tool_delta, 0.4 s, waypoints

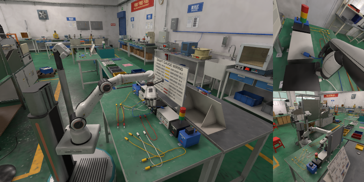R 164 645 1037, 18 98 -3, -16 0 -99, 9, tips 24 45 154, 25 89 157, 9 62 105, -14 57 94, -30 55 84. Base. Camera 1554, 0 42 91, 100 0 0

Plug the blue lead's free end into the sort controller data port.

R525502478501506498499t500500500i500500500m500500500r500500499l500500500 B500500500
